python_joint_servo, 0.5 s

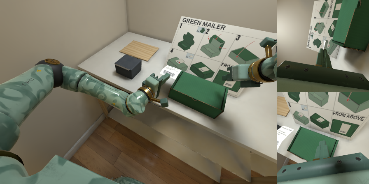R joints 74 46 -53 109 83 -94 -118, 611 -201 156, 58 20 -79, 33 -94 0, 0. L joints 83 33 -107 115 -15 -77 -140, 572 28 127, 90 -43 1, 1 0 -100, 0. Torso joints 245. Base. Camera 179 25 474, 60 21 -77, 33 -94 0
right.servo_j([1.288, 0.800, -0.933, 1.908, 1.448, -1.642, -2.065])
right.gripper.move(0.000)
left.servo_j([1.442, 0.576, -1.874, 2.009, -0.265, -1.335, -2.440])
left.gripper.move(0.000)
torso.move(0.245)
base.move(0.000, 0.000, 0.000)

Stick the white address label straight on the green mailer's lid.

right.servo_j([1.285, 0.800, -0.933, 1.907, 1.446, -1.640, -2.067])
left.servo_j([1.367, 0.219, -1.806, 1.789, -0.131, -1.463, -2.501])
